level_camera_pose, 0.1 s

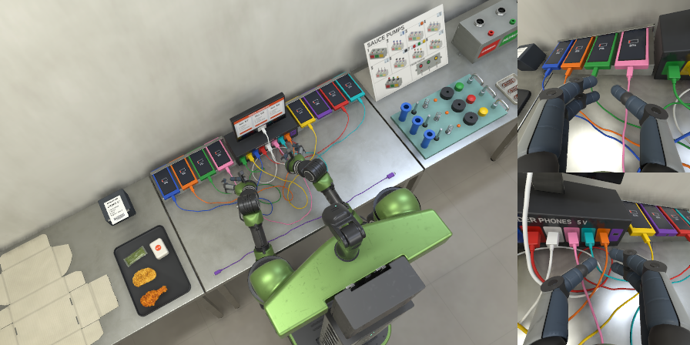R -25 1762 949, -12 51 85, 90 -31 30, 18, tips 0 -18 146, 12 16 146, -12 17 147. L -296 1733 796, -68 50 53, 72 36 59, 17, tips 0 19 146, 12 -18 146, -12 -12 144. Base. Camera 2608, -9 90 43, 100 10 0
R494941487488551585590469530018t500500500i500500500m500500500 L426933449432550553572536559017t500500500i500500500m500500500 B500500500

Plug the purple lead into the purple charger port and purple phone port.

R507941483505551586594469513016t500501500m500499500 L426930435422550539559536572020m500495502
